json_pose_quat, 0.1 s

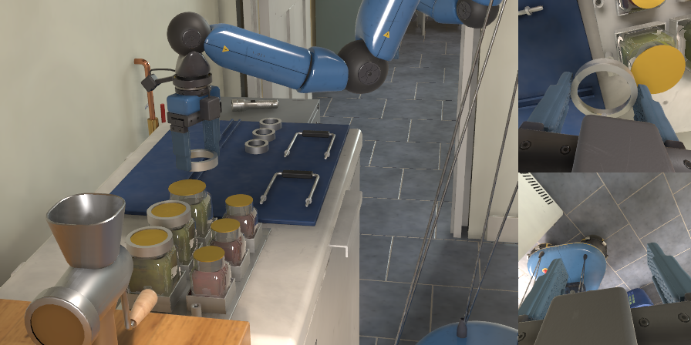R 506 -352 85, 0 0 -100, 0 -100 0, 94. L 369 560 142, -1 2 -100, -6 100 2, 71. Base. Camera -558 1522 677, 58 -71 -40, -79 -62 -5
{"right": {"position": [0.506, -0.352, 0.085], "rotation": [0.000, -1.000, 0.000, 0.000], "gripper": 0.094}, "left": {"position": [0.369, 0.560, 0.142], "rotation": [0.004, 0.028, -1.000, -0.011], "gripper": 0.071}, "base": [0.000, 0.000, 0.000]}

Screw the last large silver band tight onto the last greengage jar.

{"left": {"position": [0.354, 0.597, 0.144], "rotation": [0.004, 0.225, -0.974, -0.006], "gripper": 0.061}}
